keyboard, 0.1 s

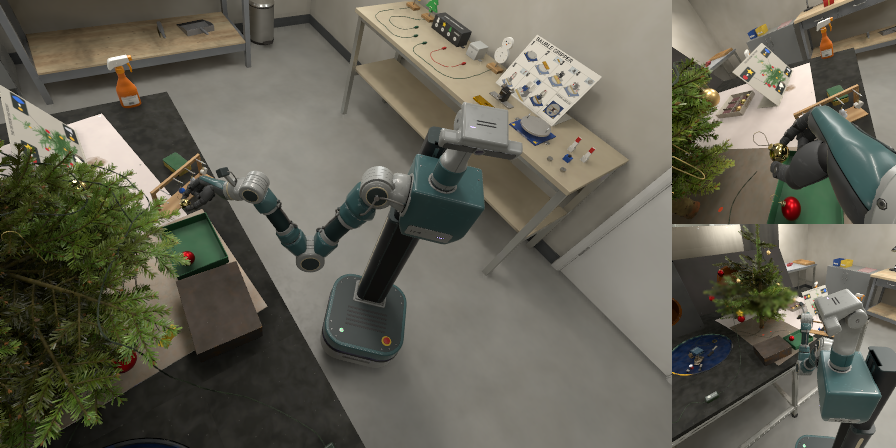R -312 891 694, -71 54 -45, -51 5 86, 13, tips 15 28 124, 16 68 125, 6 45 62, -10 43 56, -22 42 51. Base. Camera 1137, 12 80 59, 99 -15 0

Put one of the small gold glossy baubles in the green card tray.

> a5 f21 w3 i1 e1 l2 x13
